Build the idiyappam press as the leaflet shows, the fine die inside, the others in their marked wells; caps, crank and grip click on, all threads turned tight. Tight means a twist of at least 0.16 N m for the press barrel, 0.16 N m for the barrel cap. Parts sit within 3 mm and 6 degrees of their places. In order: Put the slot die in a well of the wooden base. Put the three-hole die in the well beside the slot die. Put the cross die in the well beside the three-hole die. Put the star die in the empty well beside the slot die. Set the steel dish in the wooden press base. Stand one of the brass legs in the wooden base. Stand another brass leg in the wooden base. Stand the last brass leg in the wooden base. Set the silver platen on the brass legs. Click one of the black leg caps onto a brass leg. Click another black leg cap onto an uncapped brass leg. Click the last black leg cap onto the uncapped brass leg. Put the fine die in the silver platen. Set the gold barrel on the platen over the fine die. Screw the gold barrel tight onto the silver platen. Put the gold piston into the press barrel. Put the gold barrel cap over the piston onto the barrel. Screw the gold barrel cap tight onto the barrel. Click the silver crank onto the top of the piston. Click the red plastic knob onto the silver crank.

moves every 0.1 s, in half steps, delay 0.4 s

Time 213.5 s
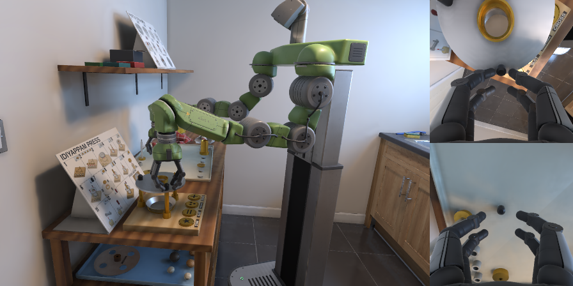C516 R417622623500600500600500505052t518466647i518534646m482534647r482466646e491550600 L461597452500600500595500531022t518519646i518482647m482482647r482519647e534553471

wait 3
L502500499t500495500i500505500m500505500r500495500
hold
Lt500495500r500495500
Lt500495500i500505500m500505500r500494500
Lt500499500i500501500m500501500r500499500
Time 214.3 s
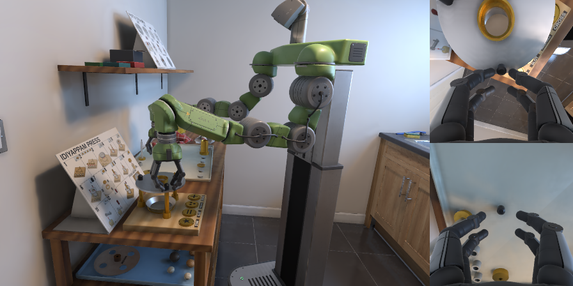C516 R417622623500600500600500505052t518466647i518534646m482534647r482466646e491550600 L461597451500600500595500531022t518519646i518481646m482481646r482519647e534553471

Lt500485493i500522490m500520490r500479490
Lt500471483i500541473m500538475r500462474
Lt500467478i500546465m500541468r500459467
L504506500t500474484i500538472m500533476r500467475
L504514498t500474483i500539471m500533476r500467475
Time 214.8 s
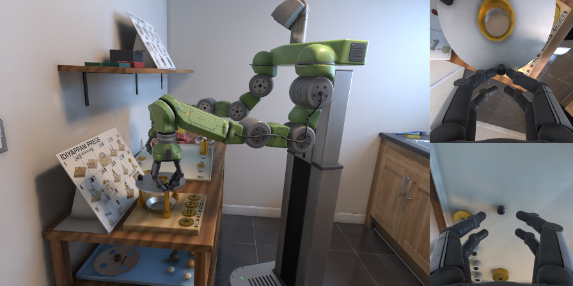C516 R417622623500600500600500505052t518466647i518534646m482534647r482466646e491550600 L461597452500600500595500531014t518515647i518485647m482487647r482512647e534553471

L504520498t500473483i500540470m500534475r500466474
L504528500t500473482i500540469m500534474r500465473
L504534500t500472482i500541468m500535473r500464472
L504540500t500472481i500542467m500536472r500464471
L504544500t500471481i500543466m500537471r500463470
